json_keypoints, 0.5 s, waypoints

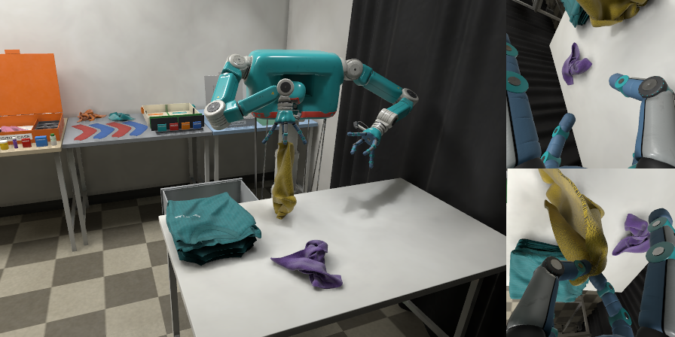R 396 -118 1140, 29 -1 -96, 95 -16 28, 2, tips 0 -8 120, 80 0 120, 0 7 119, -83 0 119. L 389 207 1086, 42 -71 -57, -91 -32 -27, 58, tips 0 35 123, 95 0 110, 0 -36 123, -94 0 110. Base. Camera 1773 -472 1615, -91 15 -39, 15 99 3
{"right": {"points": [361.8, -116.1, 1254.8, 385.7, -115.9, 1136.7, 406.4, -119.4, 1142.9], "thumb": [0.0, -8.4, 120.2], "index": [79.6, 0.0, 120.5], "middle": [0.0, 6.9, 119.4], "ring": [-83.4, 0.0, 118.6]}, "left": {"points": [338.2, 292.2, 1154.1, 353.9, 194.6, 1075.8, 424.2, 219.8, 1096.9], "thumb": [0.0, 35.4, 122.9], "index": [94.5, 0.0, 110.1], "middle": [0.0, -35.6, 123.2], "ring": [-94.5, 0.0, 110.1]}, "base": [0.0, 0.0, 0.000]}

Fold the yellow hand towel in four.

{"right": {"points": [372.9, -92.3, 1323.0, 407.0, -95.1, 1207.5, 425.5, -97.3, 1214.8], "thumb": [0.0, 9.3, 107.5], "index": [79.2, 0.0, 120.7], "middle": [0.0, -16.1, 100.7], "ring": [-85.1, 0.0, 117.3]}, "left": {"points": [355.5, 284.1, 1135.3, 364.4, 173.1, 1076.0, 436.6, 198.3, 1090.8], "thumb": [0.0, 35.7, 123.0], "index": [97.0, 0.0, 107.7], "middle": [0.0, -35.1, 123.2], "ring": [-96.9, 0.0, 107.8]}, "base": [-0.1, 0.0, 0.000]}
